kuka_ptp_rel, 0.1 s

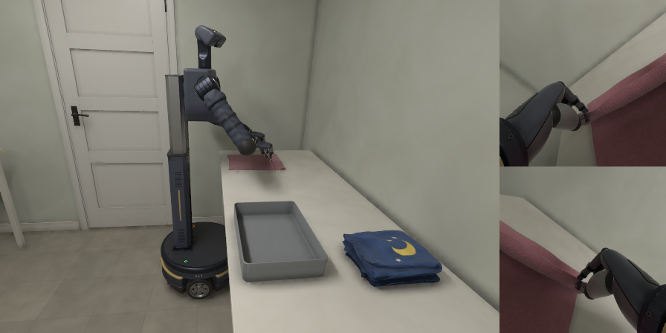R joints 37 21 -91 109 -24 -88 92, 444 2 75, 40 0 -92, 92 0 40, 0, tips 15 36 125, 17 51 126, 6 45 62, -10 43 56, -22 42 51. L joints -13 46 -29 122 -24 -46 67, 441 241 74, 40 0 -92, -92 0 -40, 0, tips 15 -38 125, 16 -53 126, 7 -45 63, -10 -43 56, -22 -42 51. Torso joints 794. Base. Camera 118 -1544 592, 12 93 -35, 99 -11 4

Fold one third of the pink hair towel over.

R: PTP_REL {A1 -0.93, A2 0.11, A3 -0.59, A4 -0.51, A5 -1.53, A6 0.44, A7 1.17}
L: PTP_REL {A1 -1.88, A2 -1.04, A3 0.66, A4 -0.65, A5 -3.24, A6 1.65, A7 1.46}
